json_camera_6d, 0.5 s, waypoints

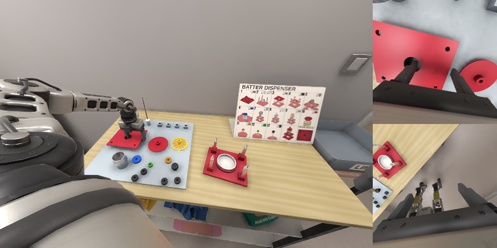R 338 120 174, 0 78 63, 78 40 -49, 110. L -277 75 690, 0 78 63, 99 10 -12, 82. Base. Head 39 39. Camera 532, 0 -78 -63
{"right": {"position": [0.338, 0.120, 0.174], "rotation": [0.627, -0.491, 0.605, 0.779, 0.396, -0.486], "gripper": 0.110}, "left": {"position": [-0.277, 0.075, 0.690], "rotation": [0.159, -0.624, 0.765, 0.987, 0.099, -0.125], "gripper": 0.082}, "base": [0.000, 0.000, 0.000], "head": [0.678, 0.682]}

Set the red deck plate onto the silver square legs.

{"right": {"position": [0.338, 0.120, 0.174], "rotation": [0.627, -0.491, 0.605, 0.779, 0.396, -0.486], "gripper": 0.110}, "left": {"position": [-0.277, 0.079, 0.693], "rotation": [0.157, -0.625, 0.765, 0.988, 0.098, -0.122], "gripper": 0.054}, "base": [0.000, 0.000, 0.000], "head": [0.678, 0.682]}
